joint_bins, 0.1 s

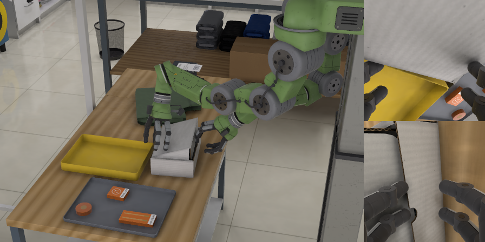R joints -43 -44 27 110 126 72 32, 386 -82 63, 71 -1 -70, -70 0 -71, 34, tips 18 -25 147, 18 25 146, -18 25 147, -18 -25 146. L joints -33 23 37 32 23 -126 20, 544 2 89, 6 39 -92, -58 76 28, 95, tips 18 56 146, 18 -54 147, -18 -53 147, -18 54 147. Torso joints 749. Base. Camera 40 1576 1141, 22 -84 -50, -97 -25 -1

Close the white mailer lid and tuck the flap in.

128 128 128 128 128 128 128 69 128 128 128 128 128 128 128 128 128 128 127 129 128 128 129 127 129 127 130 161 128 128 128 128 128 127 128 128 128 128 128 128 128 128 128 128
